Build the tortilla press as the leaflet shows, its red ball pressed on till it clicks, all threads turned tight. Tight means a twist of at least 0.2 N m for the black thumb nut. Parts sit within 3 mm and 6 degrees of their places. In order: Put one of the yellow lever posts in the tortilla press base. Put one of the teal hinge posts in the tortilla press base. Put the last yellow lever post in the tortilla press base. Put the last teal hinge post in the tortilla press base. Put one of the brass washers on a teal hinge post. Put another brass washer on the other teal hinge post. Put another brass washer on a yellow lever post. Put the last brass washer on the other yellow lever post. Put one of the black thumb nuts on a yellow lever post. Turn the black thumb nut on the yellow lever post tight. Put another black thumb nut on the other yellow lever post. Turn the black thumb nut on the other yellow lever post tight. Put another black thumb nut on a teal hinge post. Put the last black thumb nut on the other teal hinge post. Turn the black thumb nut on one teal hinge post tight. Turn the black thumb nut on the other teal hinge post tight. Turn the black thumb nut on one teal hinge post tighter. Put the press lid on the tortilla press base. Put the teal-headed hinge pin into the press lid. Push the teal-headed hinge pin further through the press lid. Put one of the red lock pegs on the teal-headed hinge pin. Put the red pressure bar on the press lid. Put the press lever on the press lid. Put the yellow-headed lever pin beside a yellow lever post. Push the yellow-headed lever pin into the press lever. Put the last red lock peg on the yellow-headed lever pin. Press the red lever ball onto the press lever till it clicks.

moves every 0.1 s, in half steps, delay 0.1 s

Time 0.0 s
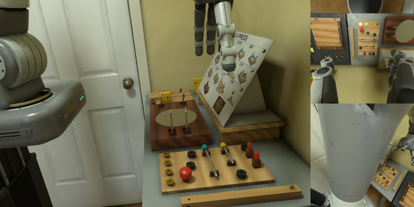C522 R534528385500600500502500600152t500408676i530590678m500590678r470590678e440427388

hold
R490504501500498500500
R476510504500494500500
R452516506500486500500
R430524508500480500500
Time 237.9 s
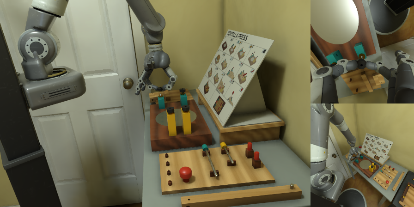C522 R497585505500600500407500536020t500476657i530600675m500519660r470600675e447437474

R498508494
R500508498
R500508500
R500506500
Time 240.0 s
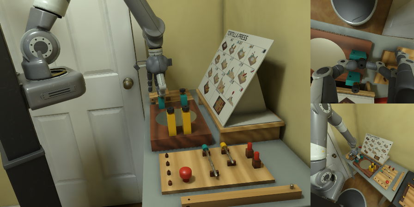C522 R497590504500600500503500600020t500476657i530600675m500519660r470600675e446438485

R504502498500614500500e483504542
R504502498500612500500
R502500498500604500500
R502500498500564500500
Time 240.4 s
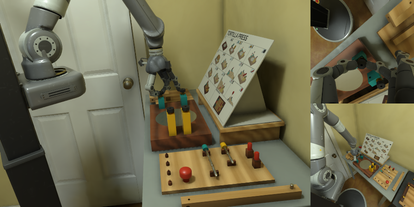C522 R497590504500600500577500564020t500476657i530600675m500519660r470600675e442439493

R502502498500522500500
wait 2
R502500498t500504499m500492497
R502498498t500501500m500497499
Rt500499500m500501500
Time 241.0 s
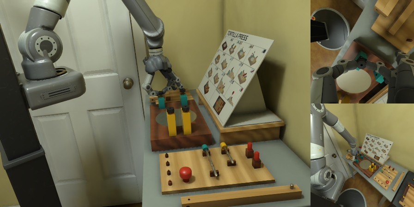C522 R497590504500600500583499555020t500476657i530600675m500519660r470600675e442439494

R502496498t500498500m500502500
R502480498t500497499m500503499
R500464500t500496500m500504500
R498458500t500496500i500512493m500506500r500512493
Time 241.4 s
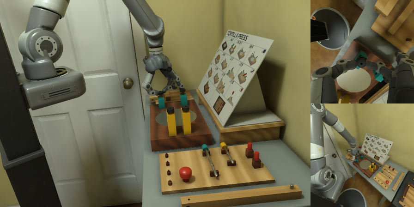C522 R498588504500600500583499555024t500474658i530600675m500521660r470600675e441438493

R498460500t500498500i500514491r500518488
R500476500i500513491r500518488
Ri500513489r500514489
R500500500i500514488r500509493
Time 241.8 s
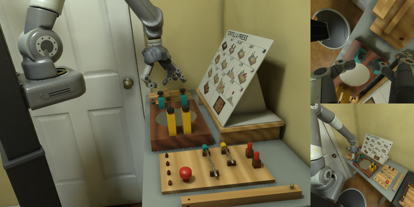C522 R497580504500600501583499556033t500471657i530610669m500527660r470617664e435435490

Rr500506495
Rt500500501i500505496m500501500
Rt500493508i500498501m500508507r500496503
Rt500476518i500492506m500527517r500487510
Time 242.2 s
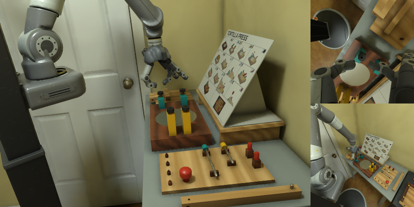C522 R497580504500600500583500556034t500470658i530618663m500527660r470624658e435435490

Rt500455520i500482511m500549519r500478515
Rt500446511i500479510m500554510r500473516
Rt500462504i500484507r500478512
Rt500478498i500492502
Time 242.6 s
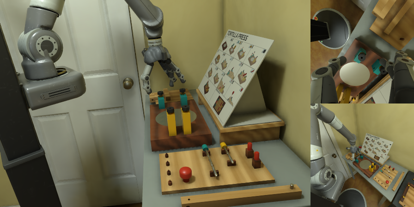C522 R497580504500600500583500556133t500423679i530595678m500580680r470600674e435435490

Rt500490497r500494502
hold
R500496500t500501499i500496500m500497500r500495500
R500482500500496500500t500511499i500488500m500489500r500488500
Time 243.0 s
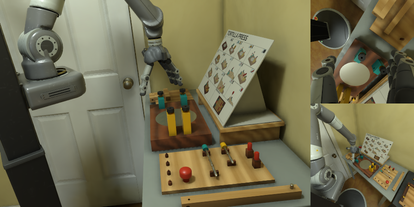C522 R497580504500600500583500556152t500409676i530591678m500589678r470590678e435435490

R500466500500486500500i500488500m500489500r500488500
R500466500500462500500t500510499i500489499m500490499r500489499
R500476500500438500500t500507499i500489499m500490499r500489499
R500490498498428500500t500507500i500488500m500489500r500489500
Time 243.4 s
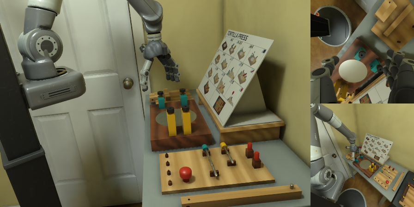C522 R497574504500600501569499572131t500421676i530576678m500576678r470575678e432432485

R500498500498426500500t500506500i500487500m500488500r500487500
R498502500500426500500t500507500i500487500m500488500r500487500
R500502500500424500500t500507500i500488500m500489500r500488500
R500502498500424500500t500508500i500487500m500488500r500488500
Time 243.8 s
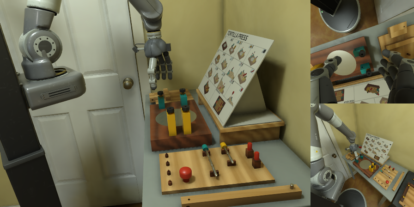C522 R497573504501600500526500597113t500427676i530562678m500564678r470562678e433432482

R500502500500426500500t500509500i500487500m500488500r500487500
R498502500500426500500t500510500i500488500m500488500r500488500
R500502498500424500500t500511500i500488500m500488500r500488500
R500502498500424500500t500511500i500488500m500488500r500488500
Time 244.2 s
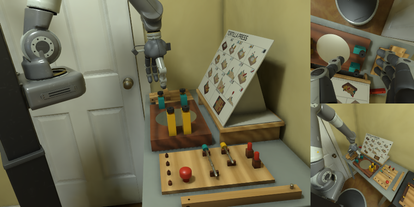C522 R497574504500600500461500592087t500438676i530546678m500548678r470546678e435431478

R500502500500426500500t500511500i500488500m500488500r500488500
R498502500500426500500t500510500i500488500m500488500r500488500e506502496
R500502500498424500500t500511500i500495500m500489500r500495500
R500502500498424500500t500512500i500495500m500495500r500495500
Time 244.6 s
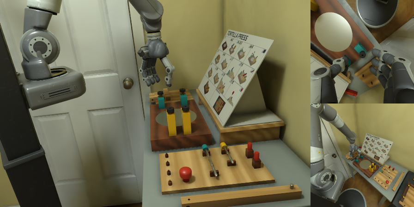C522 R497574504500600500417500556061t500450676i530532678m500534678r470532678e436432477

R500502500500426500500t500512500i500497500m500496500r500497500
R498508500500428500500t500512500
R498514500500432500500i500501500m500499500r500500501
R500526500500458500500t500503499i500498500m500497500r500497500
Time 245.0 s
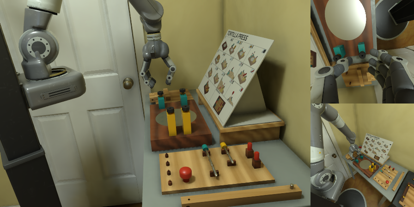C522 R497575504500600500400500502043t500462676i530529678m500529678r470529678e439432474

R500534498500486500500t500504499i500499500m500499500r500499500e530514494
R500524500i500499500
Rt500507499i500498500m500498499r500498499
Rt500500501i500500501m500500499r500500499
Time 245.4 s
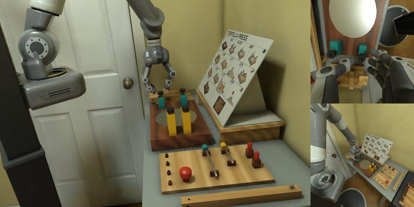C522 R497581503500600500401500489038t500467676i530528678m500528678r470528678e443434473

R500498500500500500500t500503500i500498500m500498500r500498500
R500500500t500501501i500501500m500502501r500501501
hold
Rt500501500
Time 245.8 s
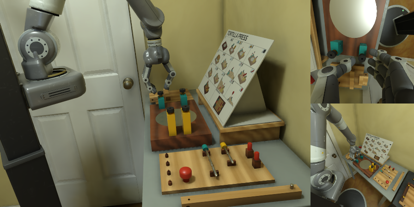C522 R497581504500600500401500489035t500470676i530528678m500528678r470527678e443434473

Rr500501500
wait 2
R500510500t500505500i500495500m500494500r500494500
R500522500r500494500
R500524500t500505500i500495500m500494500e522512494
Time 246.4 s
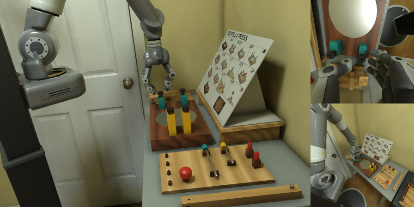C522 R497583504500600500401500489028t500473676i530525678m500525678r470524678e445435474

R500518502500502500500t500505500i500495500m500494500r500495500
R500510500500518500500t500501500i500499500m500499500r500499500
R500502502500538500500t500512496i500495498m500493498r500494498
R500500502500570500500t500523490i500490496m500488495r500489495
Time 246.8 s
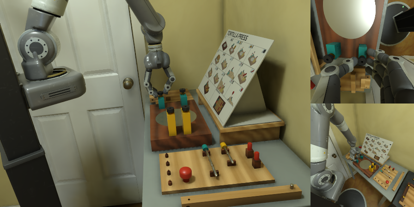C522 R497586504500600500400500504023t500476676i530521678m500522679r470520678e447437474

R500500500500600500500t500528487i500487495m500484494r500486495
R498500500500612500500t500524489r500490496
R494498502500614500500t500522491m500482494r500494499
R494498504500616498500t500518492i500499500r500499500
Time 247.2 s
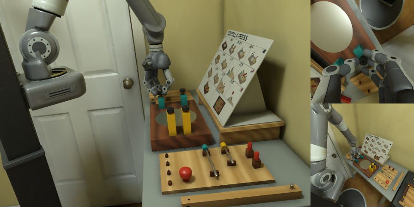C522 R497586504500600500426500567019t500481674i530510673m500523678r470508673e446437478

R496498504500616498500t500516494i500501502m500483495r500501502
R496498504500614500500t500513495i500503502m500487496r500503502
R499498506500614500500t500511496i500504502m500488497r500504502
R500500506500614500500t500508497i500504501m500490497r500505501e481504542
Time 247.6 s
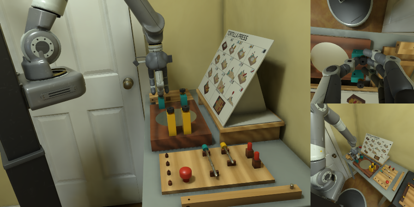C522 R497586503500600500516500599019t500480675i530511675m500522678r470509675e442437486

R500500506500614500500t500506498i500505502m500491498r500505502
R502500504498614500500t500505498m500492498r500504501
R502500502498614500500i500503501m500492498r500503501
R502500502500614498500
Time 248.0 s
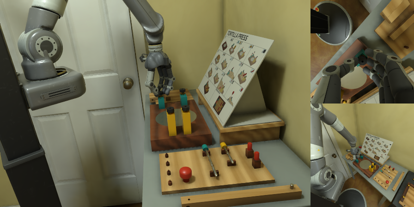C522 R497586504499600500586501551020t500478675i530516677m500522678r470514677e438438494

R502500502500616498500t500508498
R502500500500616500500t500510496i500499499m500491497r500499499
R502500500500614500500t500511496i500498499r500498499
R502500500500614498500m500490497e478516550
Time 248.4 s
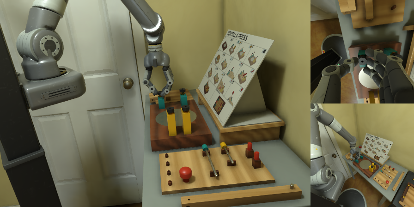C522 R497586504500600500594500466020t500478675i530516676m500521678r470514676e435440502

R502500500500614498500t500512496i500498500r500498500
R502500500500614500500m500489497
R502500498500614500500
R502500496498614500500t500510497
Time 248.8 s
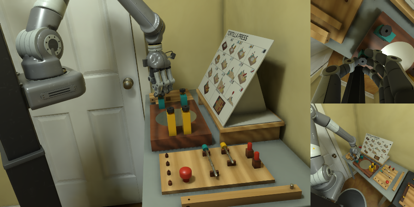C522 R497586504500600500534500406020t500478675i530514676m500522679r470513676e430445513

R502500496498614500500t500509497i500501500m500491497r500501500
R500500496500614500500t500507498i500502501m500492498r500502501
R500502496500614500500t500506498i500503501m500493498r500503501
R500502498500614500500t500505498
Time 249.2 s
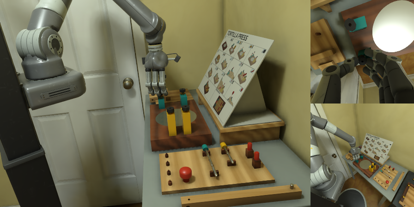C522 R497586504500600500459500409020t500478676i530515676m500521679r470513676e426450522

R498500498500606500500m500494498
R498500498500566500500t500504499
R500502498498524500500t500506498
Rt500507498m500492498
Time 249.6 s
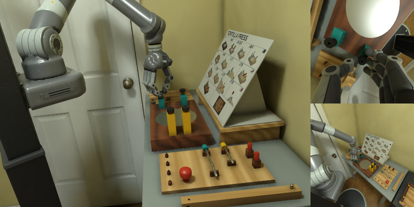C522 R497586504500600500414500450021t500477676i530517677m500521679r470515677e422459532

R498500498500498500500t500508498
Ri500499500r500499500
hold
Rt500506498m500494498
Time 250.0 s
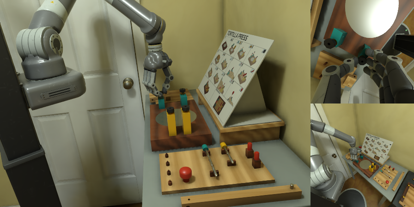C522 R497586504500600500414500450021t500477676i530516677m500521679r470515677e421459533

Rt500502499i500501500m500498499r500501500
R500498498t500499500m500501500
Rt500498500i500503500m500502500r500503500
R500498498500492500500t500497500i500504500m500503500r500504500
R500498498500454500500t500496500i500505500m500504500r500505500
R500498498500412500500t500493500i500508501m500506500r500510501
R500500500500394500500i500507501m500505499r500509501
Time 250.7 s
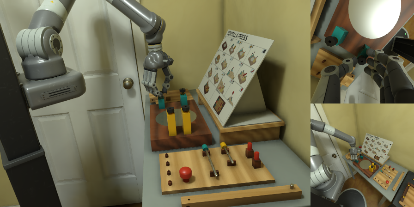C522 R497585504500600500422500437027t500474676i530520677m500524679r470518677e422457531

R500500500500392500500t500497499i500506501m500503499r500507501
R500498500500392500500m500501499
R502498500500392500500t500501500r500502500
R502500500500392500500
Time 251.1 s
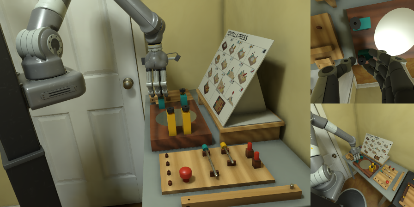C522 R497585503500600500504500400036t500469676i530527678m500529678r470527678e428446516

R500500502500392500500e520478456
R500500502500392502500
R500498500500392502500
R502498500500392500500
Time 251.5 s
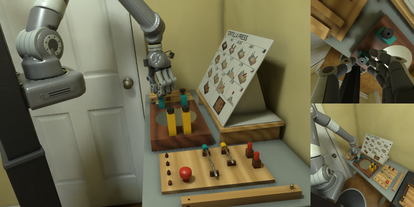C522 R497585504500600500577500436035t500470676i530527678m500529678r470528678e433441506

R500500500500392500500
R498500500500392500500
R500500500500392500500
R500500500500392502500
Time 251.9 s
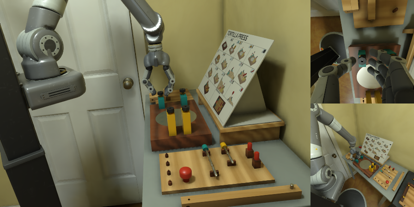C522 R497585504500600500600500504035t500470676i530527678m500529678r470528678e436438499

R500500502500392502500
R500500502500392500500e512496471
R500500500500392500500
R498500500500392502500
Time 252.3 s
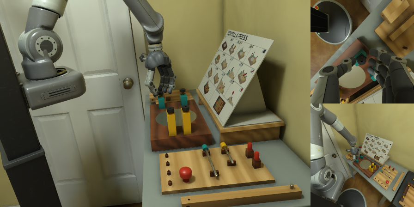C522 R497585504500600500555500583035t500470676i530527678m500529678r470528678e440437489

R500498500500392502500
R500500498500392500500
R498500498500392500500
R498500500500392500500
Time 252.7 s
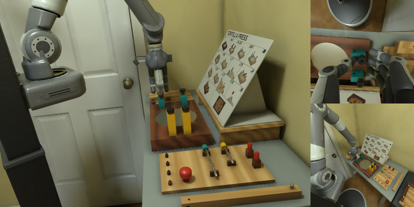C522 R497585504500600499475501597035t500470676i530527678m500529678r470528678e443436482

R500500500500392500500e510500475
R500500500500392502500
R498500500500392502500
R500500498500392500500
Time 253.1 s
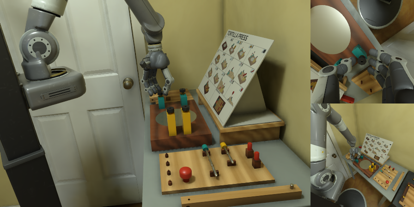C522 R497585504500600499411500546035t500470676i530528678m500529678r470528678e446436476

R500500498502400500500
R500500500502438500500
R500500500500480500500
hold
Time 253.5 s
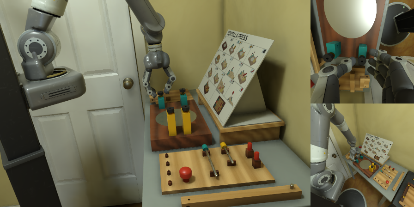C522 R497585504500600500401500489035t500470676i530528678m500529678r470528678e447437472

hold
R500500498500500500500t500505500i500496500m500496500r500496500
R500502498t500506500i500495500
R500502500i500495500m500496500r500496500
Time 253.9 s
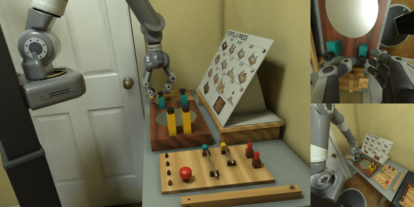C522 R497585504500600500401500489032t500472676i530526678m500527678r470526678e447437472

R500502502500504500500t500506500i500495500m500495500r500496500
R500502500500518500500t500500499i500496500r500496500
R498500500500538500500m500496500r500496500
R498500500500572500500t500507497i500498499m500498499r500499499e490498525
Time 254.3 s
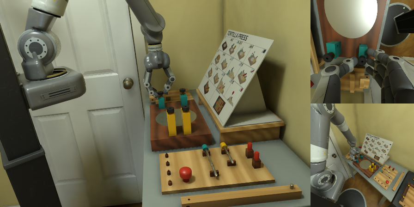C522 R497586504500600500400500499025t500475676i530520678m500523678r470522678e447437473

R500500500500600500500t500519493i500493497m500493497r500494497
R500500502500610500500t500529488i500487495m500488495r500488495
R498500500500614500500t500531486i500486495m500485495r500487496
R496500502500614500500t500528487m500483494
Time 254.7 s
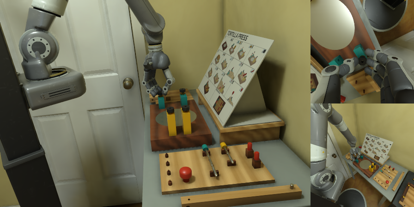C522 R497586504500600500419500559019t500479675i530514675m500522677r470516675e445436478

R497498506500614500500t500524489i500496499m500481494
R497498508500614500500t500519492i500501501m500485496r500501501
R499500508500614500500t500514494i500505502m500487496r500505502e481502542
R501500508500614500500t500511496i500506502m500489497r500506502
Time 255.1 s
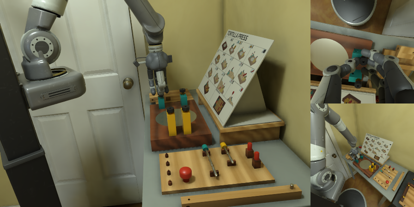C522 R497586503500600500506500600019t500482674i530506673m500524678r470508673e442437487

R501500508498614500500t500508498i500507503m500491498r500507503
R502500506498612500500t500507498m500491498
R504500504500612498500i500504502
R504500504500614498500t500507498m500494499r500502501
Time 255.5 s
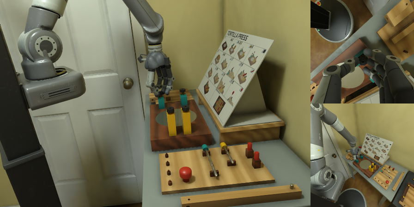C522 R496586504499600500580500560020t500479676i530513676m500523678r470515676e438438494

R504500502500614500500t500506498i500503501m500495499r500503501
R504502500500614500500t500505499m500496499
R504502500500614500500t500504499i500503501r500503501
R504502498498614500500t500503498r500502500e478520552
